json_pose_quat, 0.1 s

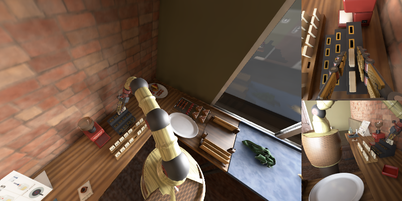R 720 42 173, -16 61 -78, 97 26 0, 29. Base. Camera 45 144 1045, 52 -39 -76, -60 -80 0
{"arm": {"position": [0.720, 0.042, 0.173], "rotation": [0.264, -0.576, -0.747, -0.201], "gripper": 0.029}, "base": [0.000, 0.000, 0.000]}

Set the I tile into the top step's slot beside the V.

{"arm": {"position": [0.721, 0.042, 0.185]}}
